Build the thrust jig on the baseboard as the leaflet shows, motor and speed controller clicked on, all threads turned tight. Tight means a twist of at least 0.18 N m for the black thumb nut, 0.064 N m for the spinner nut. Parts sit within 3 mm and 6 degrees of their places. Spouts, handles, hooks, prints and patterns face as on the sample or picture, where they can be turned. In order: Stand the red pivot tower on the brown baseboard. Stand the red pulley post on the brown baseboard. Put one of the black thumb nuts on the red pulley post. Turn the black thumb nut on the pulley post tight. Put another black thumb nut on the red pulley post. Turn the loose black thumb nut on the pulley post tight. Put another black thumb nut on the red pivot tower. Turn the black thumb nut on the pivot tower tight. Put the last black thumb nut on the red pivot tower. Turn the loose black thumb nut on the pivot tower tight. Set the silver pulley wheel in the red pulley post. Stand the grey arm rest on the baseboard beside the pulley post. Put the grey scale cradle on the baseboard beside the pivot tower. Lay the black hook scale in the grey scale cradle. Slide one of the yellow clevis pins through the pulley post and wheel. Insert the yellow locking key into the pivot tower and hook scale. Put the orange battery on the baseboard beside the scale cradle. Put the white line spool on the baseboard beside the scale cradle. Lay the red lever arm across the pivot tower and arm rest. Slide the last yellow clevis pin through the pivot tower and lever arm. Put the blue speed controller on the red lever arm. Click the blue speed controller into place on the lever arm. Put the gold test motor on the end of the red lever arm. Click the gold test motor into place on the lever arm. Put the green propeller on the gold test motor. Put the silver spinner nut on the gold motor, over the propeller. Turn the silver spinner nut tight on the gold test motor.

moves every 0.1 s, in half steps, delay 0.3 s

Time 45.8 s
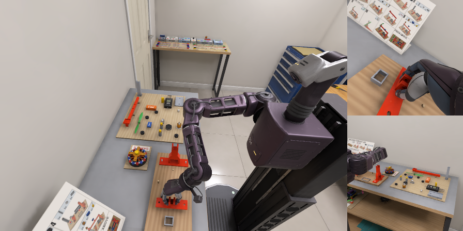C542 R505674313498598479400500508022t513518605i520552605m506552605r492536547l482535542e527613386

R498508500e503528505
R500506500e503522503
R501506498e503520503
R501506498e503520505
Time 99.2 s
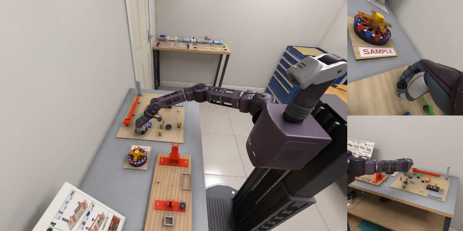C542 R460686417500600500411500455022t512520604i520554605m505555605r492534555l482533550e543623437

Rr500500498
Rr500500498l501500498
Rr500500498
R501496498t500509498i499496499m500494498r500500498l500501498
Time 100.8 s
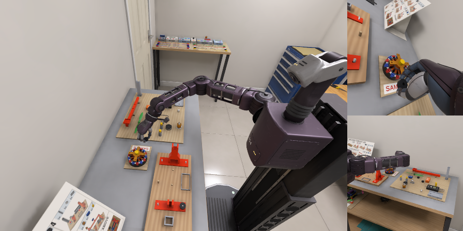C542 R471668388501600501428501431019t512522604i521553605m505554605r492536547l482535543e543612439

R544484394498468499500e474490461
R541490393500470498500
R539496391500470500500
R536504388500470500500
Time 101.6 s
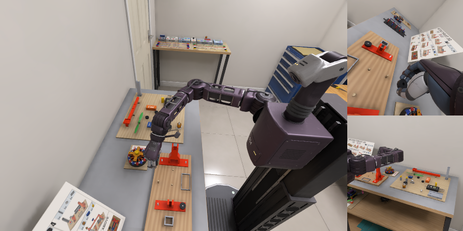C542 R487662347501600500463501407019t512522604i521553605m505554605r492536547l482535543e533610424

R512534394500480502500
R509536403500482502500
R505538431498486500500
R503536462
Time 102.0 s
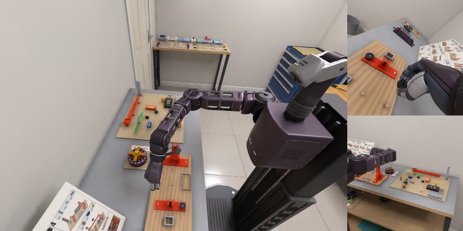C542 R491667326500600500479500402019t512522604i521553605m505554605r492536547l482535543e528613407

R502526485
R501510496500500502500
hold
R502498500
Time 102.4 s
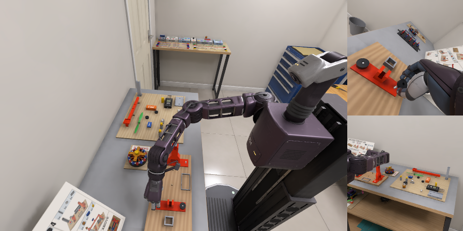C542 R491675313501600500486500401019t512522604i521553605m505554605r492536547l482535543e527620392

hold
hold
hold
hold
hold
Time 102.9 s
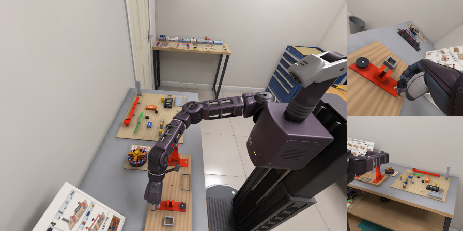C542 R491675313500600500487500401019t512522604i521553605m505554605r492536547l482535543e528621392

R502500500
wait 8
R504502501498500500500t501511498i498496499m500493497
R507506502497500503500
R507508502
R504508501
R502508500
R502506500
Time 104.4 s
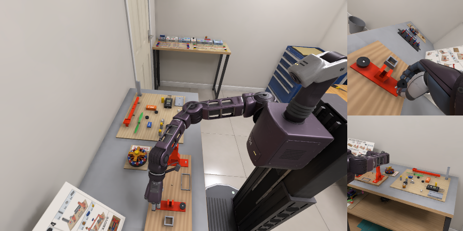C542 R492676314499600499486499401020t513522604i520554605m505554605r492536547l482535543e528622393

R501506498
R502506500
hold
R502500500
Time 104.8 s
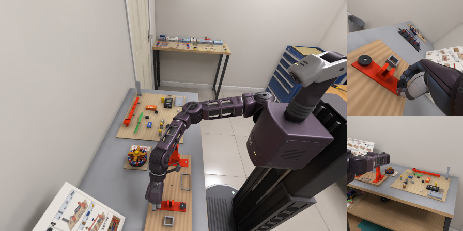C542 R492678314499600498486498401020t513522605i519554605m505554605r492536547l482535543e528623393

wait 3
R502504500
R502508500t499511497i500495499
R502510500
R502508500
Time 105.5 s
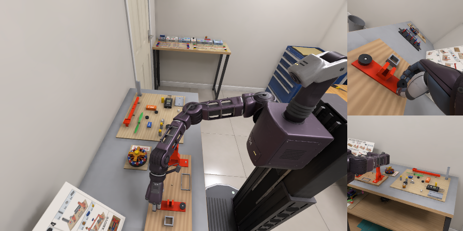C542 R492679314499600498487498401019t513522605i519554605m505554605r492536547l482535543e528623393

R504502499
R504500499
hold
R502500500
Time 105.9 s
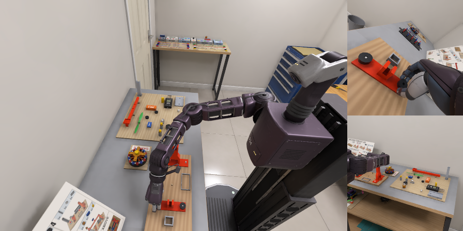C542 R492680314499600498487498401019t512522604i520554605m505554605r492536547l482535543e528624393

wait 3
Rt500505499i500498500m500496499
Rt500499500i500499500m500499500
Rt500498500i500502500m500502500
Rt500496500i500504500m500504500
hold
R502498500t500499500
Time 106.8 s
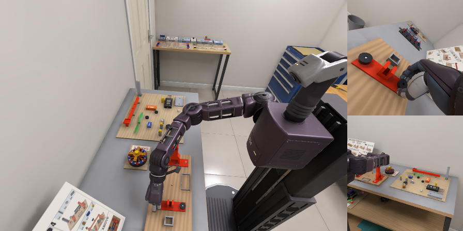C542 R492680314499600498486498401021t512521604i520554606m505555606r492536547l482535543e528624393

Ri500503500m500502500r500500502l500499503
Rr500499503
R502498500500494500500r500498506l500499505
R502498500500482500500r500500504
R502498500502474500500t501500500r500500503
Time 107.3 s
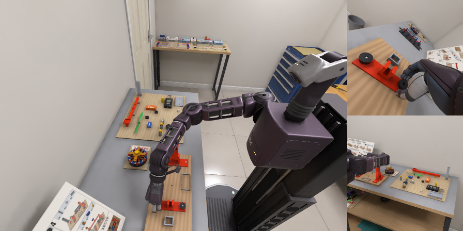C542 R492680314499600498487498401028t512518604i520558606m505559606r492536547l482535543e528624393

R502498500502470500500r500500502l500500501
R494498491502476500500l500500501
R483498480r500500502
R488500476
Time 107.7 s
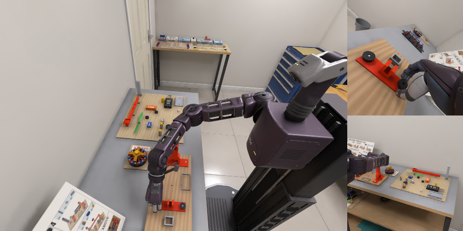C542 R492680314499600498496498400029t512519604i520560606m505560605r492535552l482534548e529625391

R509500487r500500501l501500501
R526500498t500504500e495492522
R535500499t501507500
R533500510t503508500l500499501
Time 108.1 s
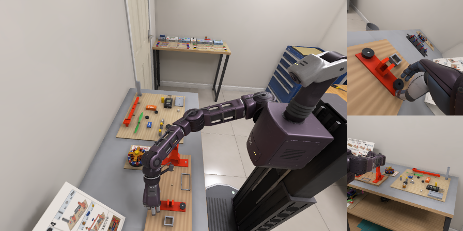C542 R489680312500600499507499400032t513516605i520560606m505560605r492534555l481534549e529626383

R529500532t504509500
R507500537t503508499
R479500524t501500500
R460500504t500498500
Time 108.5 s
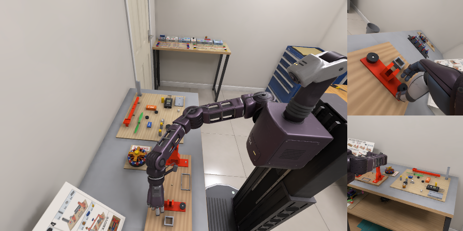C542 R494680312500600499507499400032t511516605i520560606m505560605r492534555l482533550e528625388

R449502501t499497500m499494499
R462502489m499492498
R486500468i498495499
R513500462i498493499m500499500
